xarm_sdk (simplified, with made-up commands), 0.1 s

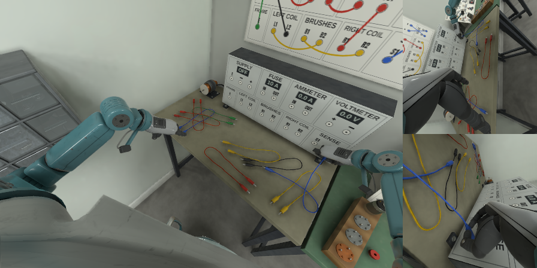R 599 -330 67, 45 -19 -87, 40 92 0, 2, tips 19 34 107, 18 57 108, 6 45 63. L 407 272 163, 34 19 -92, -48 88 0, 71, tips 15 12 123, 15 -104 124, 6 -44 74. Base. Head 21 51. Camera 110 28 617, 59 23 -77, 36 -93 0
right.set_servo_cartesian([598.8, -329.8, 66.6, 179.8, 29.6, 156.5])
right.set_gripper_position(16)
right.move_thumb(18.8, 34.2, 106.7)
right.move_index(18.4, 57.3, 107.8)
right.move_middle(6.3, 44.7, 62.9)
left.set_servo_cartesian([406.6, 272.4, 163.1, -179.9, 22.9, -151.3])
left.set_gripper_position(628)
left.move_thumb(15.2, 12.3, 123.0)
left.move_index(15.4, -103.6, 124.4)
left.move_middle(5.9, -43.7, 74.2)
base.move(0.0, 0.0, 0.0)
head.move(21.2, 50.5)

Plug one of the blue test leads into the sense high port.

right.set_servo_cartesian([599.1, -329.5, 66.6, 179.8, 29.2, 157.0])
right.set_gripper_position(0)
right.move_thumb(19.2, 39.3, 104.2)
right.move_index(19.0, 51.8, 104.5)
right.move_middle(6.3, 44.7, 62.8)
left.set_servo_cartesian([406.6, 272.2, 163.2, -179.9, 22.9, -151.3])
left.set_gripper_position(629)
left.move_thumb(15.1, 11.9, 123.1)
left.move_index(15.2, -105.7, 124.2)
left.move_middle(5.9, -43.7, 74.1)
base.move(-0.2, 0.1, 0.0)
